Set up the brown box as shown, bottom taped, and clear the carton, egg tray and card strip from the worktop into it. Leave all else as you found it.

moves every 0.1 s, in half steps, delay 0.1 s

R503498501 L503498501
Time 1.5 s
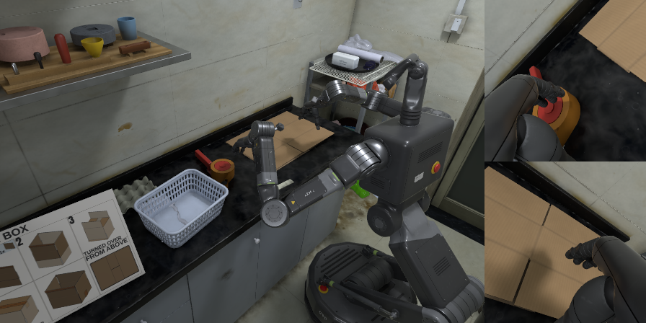C537 R584688585500600500444500583096t515488623i521606624m504606625r487607622l472604602e662668603 L511700527500600500556500417096t515512623i521394624m504394625r487393622l472396602e535699445

E509497
L502496499 E533490
E566480
E598470
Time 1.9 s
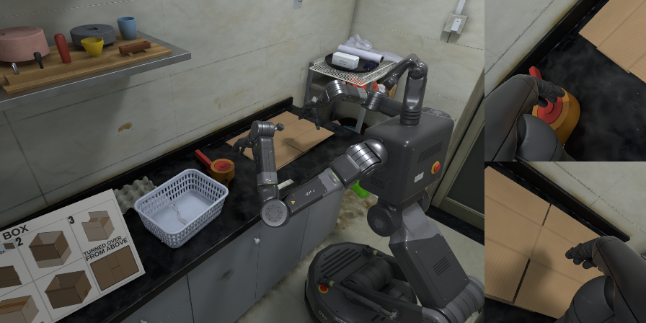C537 R584688585500600500444500583096t515488623i521606624m504606625r487607622l472604602e662668603 L511700527500600500556500417096t515512623i521394624m504394625r487393622l472396602e535699445

E620463
E628461
E622463
E599470
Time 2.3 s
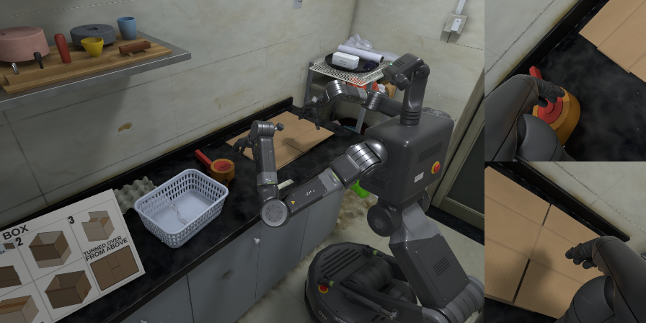C537 R584688585500600500444500583096t515488623i521606624m504606625r487607622l472604602e662668603 L511700527500600500556500417096t515512623i521394624m504394625r487393622l472396602e535699445

E566480
R502498498
hold
hold
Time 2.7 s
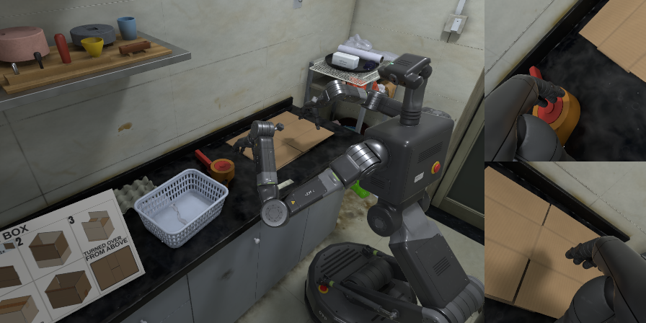C537 R584688585500600500444500583096t515488623i521606624m504606625r487607622l472604602e662668603 L511700527500600500556500417096t515512623i521394624m504394625r487393622l472396602e535699445

hold
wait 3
E491500
E472501
E445501
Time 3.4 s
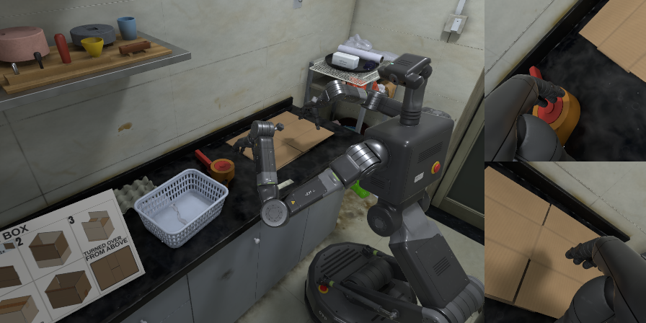C537 R584688585500600500444500583096t515488623i521606624m504606625r487607622l472604602e662668603 L511700527500600500556500417096t515512623i521394624m504394625r487393622l472396602e535699445

E415502
E388502
E365503
E349503
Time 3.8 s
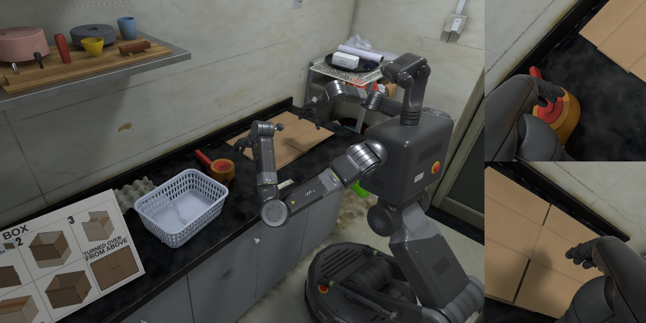C537 R584688585500600500444500583096t515488623i521606624m504606625r487607622l472604602e662668603 L511700527500600500556500417096t515512623i521394624m504394625r487393622l472396602e535699445

E338503
E336503
E341503
E353503
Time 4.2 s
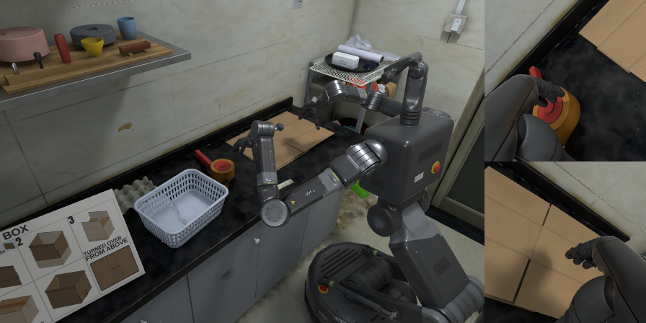C537 R584688585500600500444500583096t515488623i521606624m504606625r487607622l472604602e662668603 L511700527500600500556500417096t515512623i521394624m504394625r487393622l472396602e535699445

E372503
L503498499 E397502
E428502
E459501
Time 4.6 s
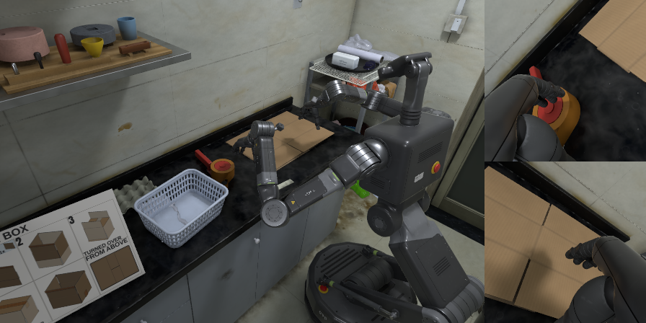C537 R584688585500600500444500583096t515488623i521606624m504606625r487607622l472604602e662668603 L511700527500600500556500417096t515512623i521394624m504394625r487393622l472396602e535699445

hold
hold
hold
hold
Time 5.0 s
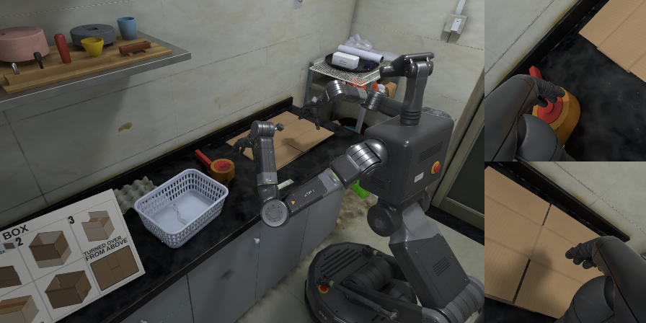C537 R584688585500600500444500583096t515488623i521606624m504606625r487607622l472604602e662668603 L511700527500600500556500417096t515512623i521394624m504394625r487393622l472396602e535699445

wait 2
E503501
E521508
E551518
E579528
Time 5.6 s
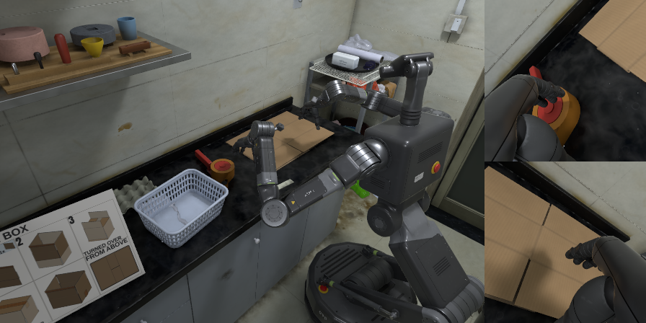C537 R584688585500600500444500583096t515488623i521606624m504606625r487607622l472604602e662668603 L511700527500600500556500417096t515512623i521394624m504394625r487393622l472396602e535699445

E593533
E586531
E560521
hold
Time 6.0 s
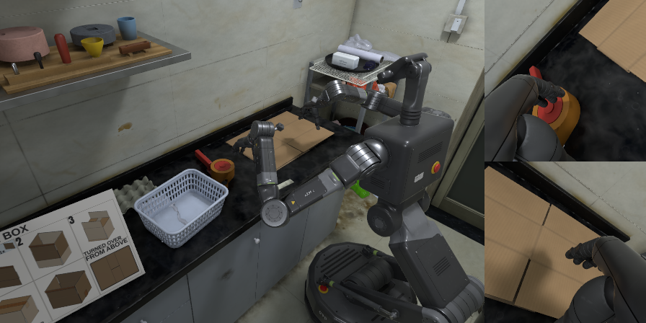C537 R584688585500600500444500583096t515488623i521606624m504606625r487607622l472604602e662668603 L511700527500600500556500417096t515512623i521394624m504394625r487393622l472396602e535699445

hold
hold
hold
hold
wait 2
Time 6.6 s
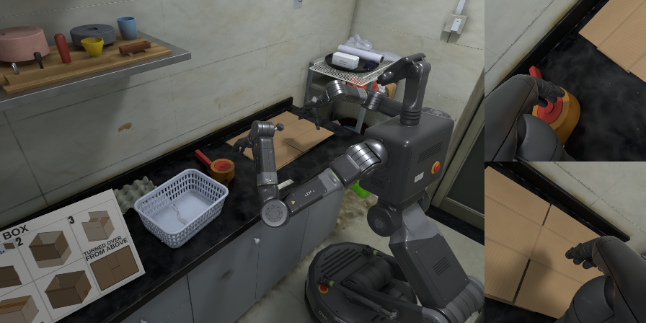C537 R584688585500600500444500583096t515488623i521606624m504606625r487607622l472604602e662668603 L511700527500600500556500417096t515512623i521394624m504394625r487393622l472396602e535699445

Lt511493502i500495498m500498500
Lt543468499i502485493m500490498r500495498l499499499
Lt559437483i504470481m500476494r498486495l496494496
Lt544415463i505471479m500462483r496472485l492487490
Lt500415453i504477479m500466480r496471481l491485487
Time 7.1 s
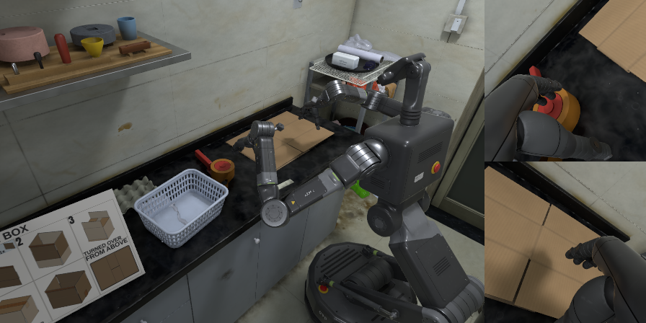C537 R584688585500600500444500583096t515488623i521606624m504606625r487607622l472604602e662668603 L511700527500600500556500417080t569468616i524371612m504375622r486383618l470394601e535699445

Lt482446468i502490489m501484488l492488488
Lm501492492r499490491
Lt490492496i500500499m500496496r499495495
Lt494496499i500500499l499496496
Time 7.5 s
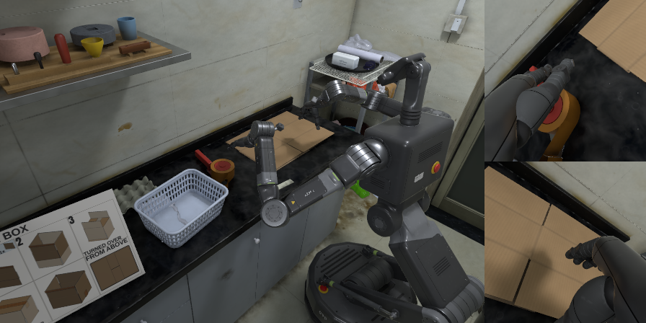C537 R584688585500600500444500583096t515488623i521606624m504606625r487607622l472604602e662668603 L511700527500600500556500417031t562400577i526359600m505350605r483358601l462382591e535699445

Rt511507502i500505498m500502500 Li500500499
Rt543532499i502515493m500510498r500506498l499501499 Lt498499499i501496495
Rt559563483i504530481m500524494r498514495l496506496 Lt499499499l499498497
Rt544584463i505529479m500538483r496527485l492513490 Ll499498497
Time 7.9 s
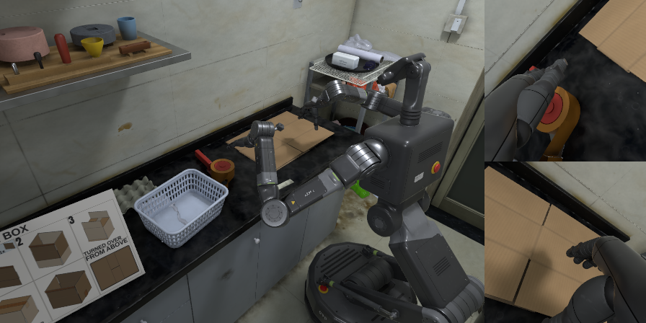C537 R584688585500600500444500583094t545506625i522616620m504613624r487610621l472604602e662668603 L511700527500600500556500417028t555396575i526360602m504347602r482355598l461379588e535699445

Rt500585453i504523479m501534480r496529480l491515487 Li500497496
Rt483555467i502510489m501516488l492512488
Rt481525485m500508492
Rt489507497r499504496
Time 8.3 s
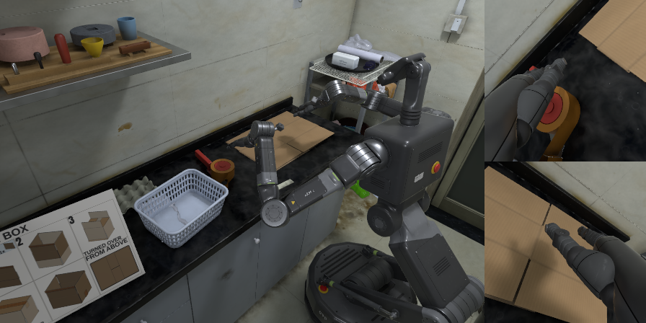C537 R584688585500600500444500583032t564599577i526642599m505649606r483641601l462618592e662668603 L511700527500600500556500417028t556396575i526359601m504347602r482355598l460379588e535699445

Rt494503499i500500499r499503497l499504496
Rt497502499i500500499 L504492515501492491500
Ri500500499 L507484536502484479500
Ri501504495l499502497 L511480548502480472500e479486560
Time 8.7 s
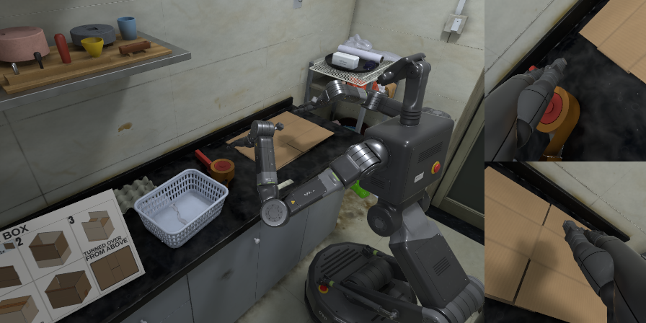C537 R584688585500600500444500583028t556603575i526639603m504653602r482645597l461621588e662668603 L512700529505600501560497420028t555396575i526360601m504347602r482355598l460379588e533699451

Rl499502497 L510480550502478472500e480478551
L509480547502478472500e481474545
Ri500504495 L510482546502478472500e484474542
L510482546502478472500e485476540
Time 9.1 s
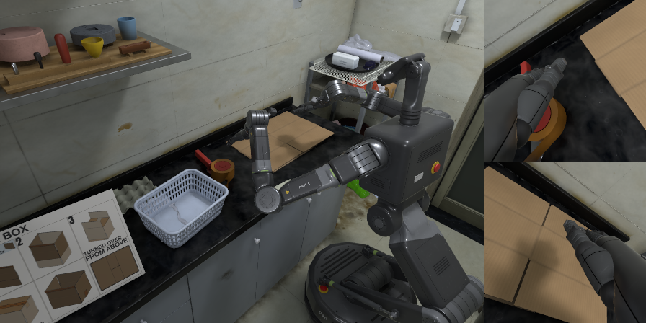C537 R584688585500600500444500583028t556604575i527640601m504653602r482645597l460621588e662667603 L514696538523597503569486429028t555396575i526360601m504347602r482355598l460379588e530695459

L509482547502478472500e488476540
L509482547502478472500e491478538
L512482547503476473500e493478536
L511482544503476473500e495480533
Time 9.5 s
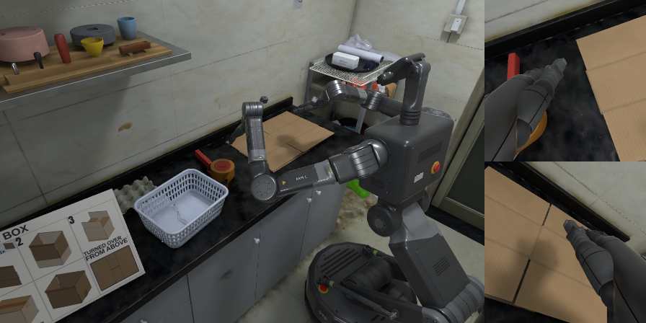C537 R584688585500600500444500583029t556604575i526641600m504653602r482645597l460621588e661668603 L516693549543590510575471441028t555396575i526360601m504347602r482355598l460379588e527689468

L510482546502478472500e495480533
L510482546502478472500e499486538
L510484546503478473500
L512482547503478473500
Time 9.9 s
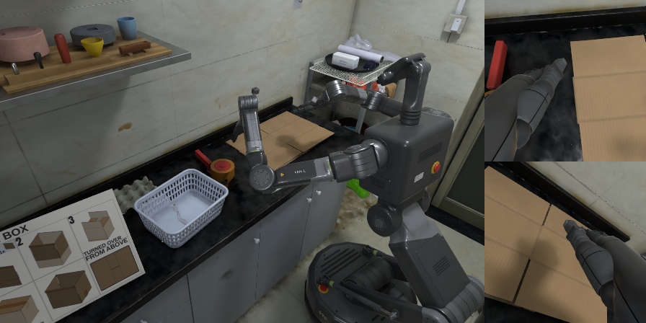C537 R584688585500600500444500583029t556604575i526641600m504653602r482645597l460621588e661668603 L518689559558579520577456453028t555396575i526360601m504347602r482355598l460379588e526685475

L513482545502478472500
L511484544502478472500
L511486544502478472500
L513484545502478472500
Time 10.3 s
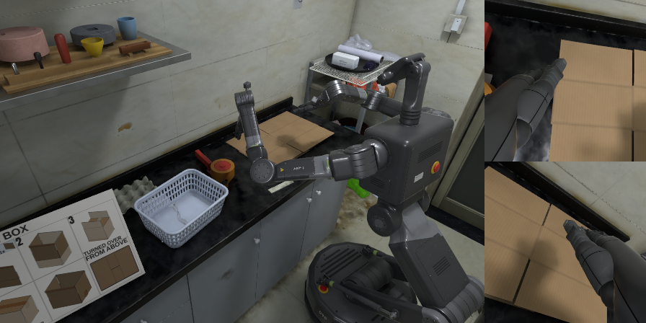C537 R584688585500600500444500583029t556604575i526641600m504653602r482645597l460621588e661668603 L521685571570563533571438466028t555396575i526360601m504347602r482355598l460379588e528685487

L513484545502478472500
L513484545503476473500
L513484545503476473500
L513484545502478472500
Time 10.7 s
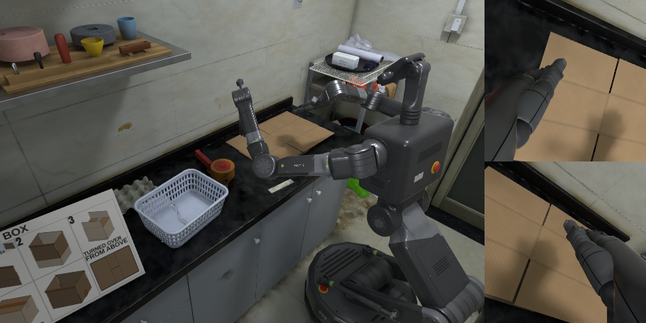C537 R584688585500600500444500583029t556604575i526641600m504653602r482645597l460621588e661668603 L523682582575547546562425476028t555396575i526360601m504347602r482355598l460379588e531685495

L513484545502478472500
L513484545502478472500
L514484543502478472500
L511488529501484481500
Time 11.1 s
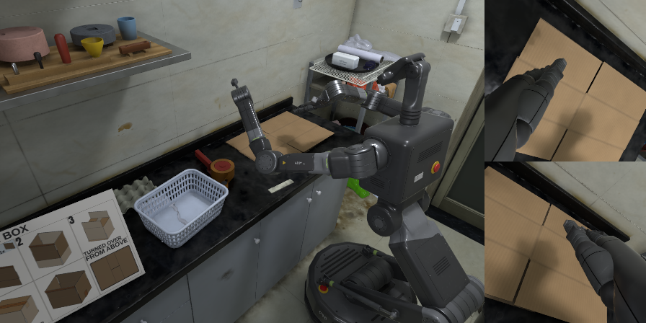C537 R584688585500600500444500583029t556604575i526641600m504653602r482645597l460621588e661668603 L525679591575533558550415484028t555396575i526360601m504347602r482355598l460379588e533685500

hold
L503496499
hold
hold
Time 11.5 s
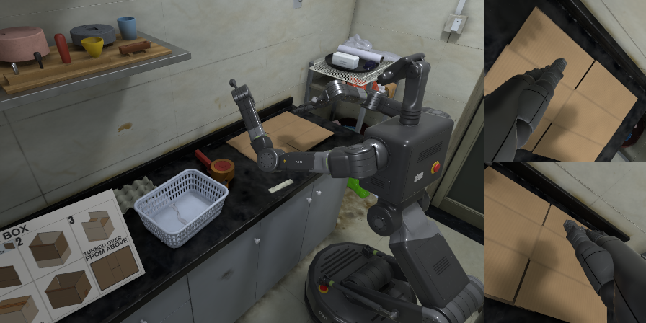C537 R584688585500600500444500583029t556604575i526641600m504653602r482645597l460621588e661668603 L526677595573526563543411487028t555396575i526360601m504347602r482355598l460379588e535685503

hold
hold
L506496499
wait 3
L503496499 B499501503
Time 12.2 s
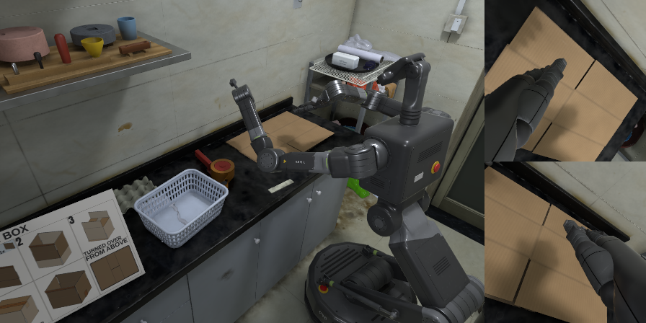C537 R584688585500600500444500583029t556604575i526641600m504653602r482645597l460621588e661668603 L526677595573526563543411487028t555396575i526360601m504347602r482355598l460379588e535685503

B497504516
B494509533
B492512546
B491513548
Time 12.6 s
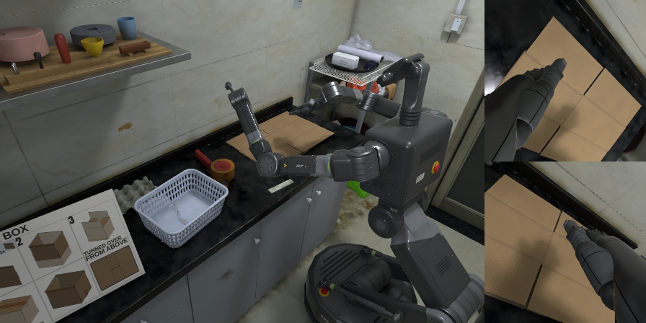C537 R574688575500600500437500577029t556604575i526641600m504653602r482645597l460621588e650668599 L516677580567526569545411491028t555396575i526360601m504347602r482355598l460379588e532685488

B493510538
B496506520
L509498508500500500500
hold
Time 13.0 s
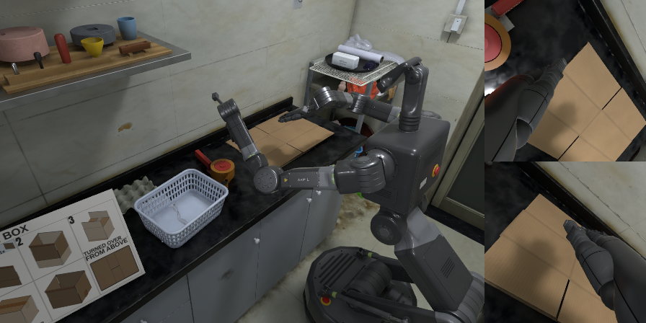C537 R566688564500600500431500573029t556604575i526641600m504653602r482645597l460621588e640668595 L508677565562526574545411493028t555396575i526360601m504347602r482355598l460379588e531685476

hold
hold
hold
hold
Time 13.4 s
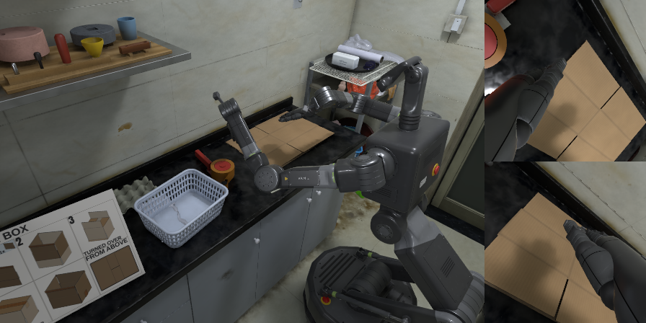C537 R566688565500600500431500573029t556604575i526641600m504653602r482645597l460621588e640668595 L508677566562526574545411493028t555396575i526360601m504347602r482355598l460379588e531685476

hold
hold
R503498500
R503498497499500501500
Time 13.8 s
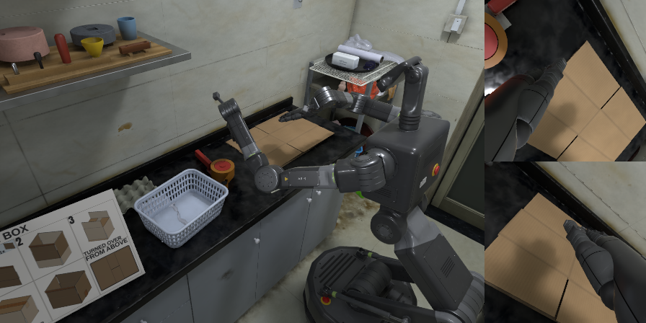C537 R566688565500600500431500573029t556604575i526641600m504653602r482645597l460621588e640668595 L508677566562526574545411493028t555396575i526360601m504347602r482355598l460379588e531685476

R501502493493500502500
R498506487487502502500e503502503
R497508483482504505500e504498504
R495508476476504505500e509500505
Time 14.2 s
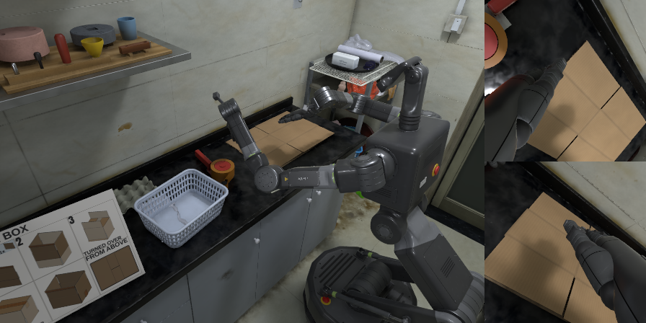C537 R566690562498600491432505573029t556604575i526641600m504653602r482645597l460621588e641668595 L508677566562526574545411493028t555396575i526360601m504347602r482355598l460379588e531685476

R496510469468506505500e510504504
R495510462461508507500e511506505
R494508456455510507500e513506507
R493504452449514504500e513506507
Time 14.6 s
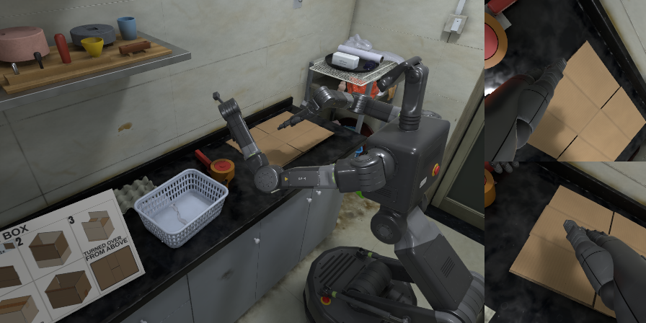C537 R564692553493593465436523573029t556604575i526641600m504653602r482645597l460621588e643669596 L508677566562526574545411493028t555396575i526360601m504347602r482355598l460379588e531685476

R494498448441518502500e514506508
R495490444432522502500e519508509
R495478444426528499500e520508511
R494466445421532494500e522508509
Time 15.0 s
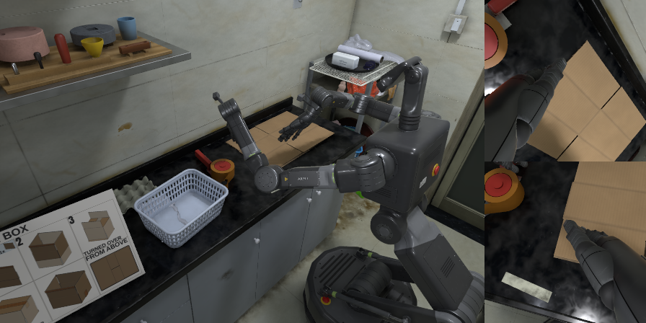C537 R561689540483566427447557563029t556604575i526641600m504653602r482645597l460621588e647670598 L508677566562526574545411493028t555396575i526360601m504347602r482355598l460379588e531685476

R490454452415536489500e522508509
R488442464408540485500e524508509
R484432476402544479500e526510511
R480422495397546472500e526510511
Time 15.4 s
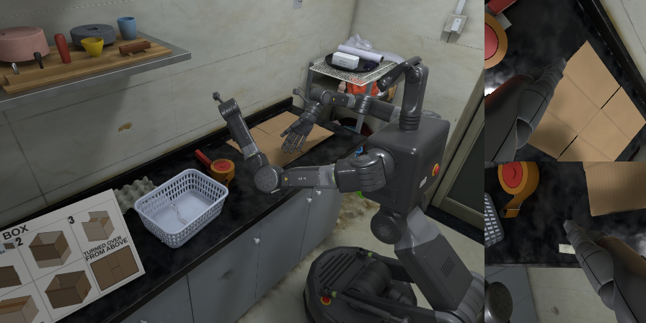C537 R557676530462511408470593523029t556604575i526641600m504653602r482645597l460621588e651671600 L508677566562526574545411493028t555396575i526360601m504347602r482355598l460379588e531685476

R476416513391548467500e527510509
R470414538386550461500e530510509
R467420562381548457500e529512508
R465432587378546454500e529514508
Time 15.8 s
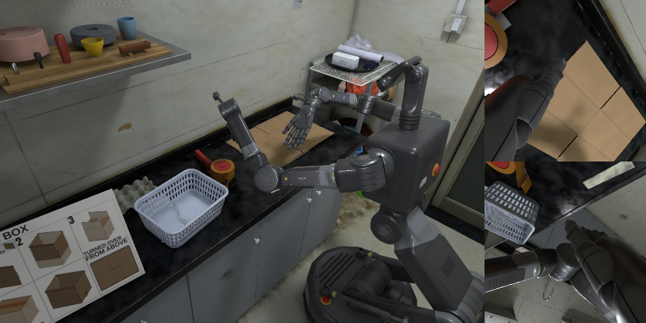C537 R550658537432465436492591459029t556604575i526641600m504653602r482645597l460621588e656672602 L509677566562526574545411493028t555396575i526360601m504347602r482355598l460379588e531685476

R464446609374546453500e530512509
R469462627370546452500e531512507
R475482641368544453500e530512506
R482494651366542459500e528508505
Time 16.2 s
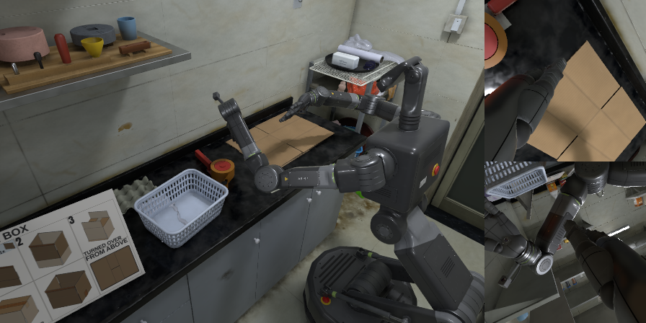C537 R541648564406466503489522403029t556604575i526641600m504653602r482645597l460621588e662674604 L508677566562526574545411493028t555396575i526360601m504347602r482355598l460379588e531685476

R491500653363540465500
R501498654359540472500
R512500648359542478500e517492505
R524510638361540485500e517486508
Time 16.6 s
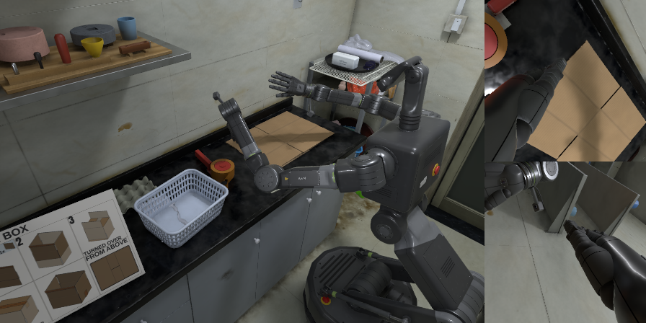C537 R540651602413525542454430446029t556604575i526641600m504653602r482645597l460621588e669673606 L509677566562526574545411493028t555396575i526360601m504347602r482355598l460379588e531685476

R532520623364540490500e516488507
R540530606368542494500e513490504
R545534586377542497500e513488504
R549540568382542497500e513490504
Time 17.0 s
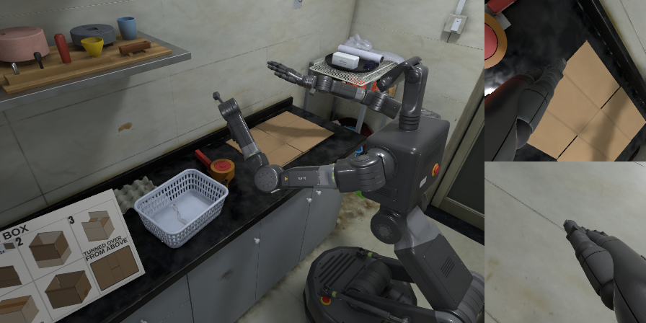C537 R548659625426564520447425540029t556604575i526641600m504653602r482645597l460621588e672670607 L509677566562526574545411493028t555396575i526360601m504347602r482355598l460379588e531685476

R551542554387544498500e511490502
R551540537397542496500e511488502
R552538524405542496500e511488502
R553536514414540496500e511490502
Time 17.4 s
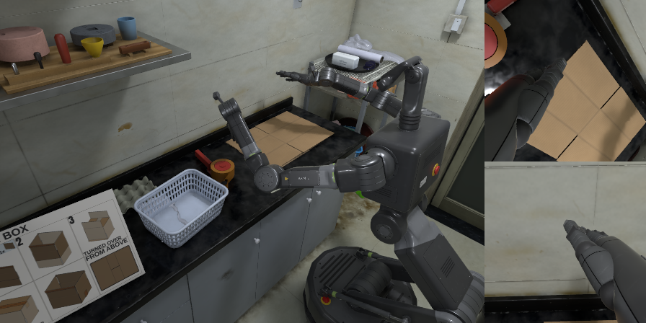C537 R559670633428569488468484593029t556604575i526641600m504653602r482645597l460621588e676668608 L509677566562526574545411493028t555396575i526360601m504347602r482355598l460379588e531685476

R553530505421538494500e511490502
R551526501429536491500e506490503
R548520496436534489500e507494501
R544516492444530489500e504494501
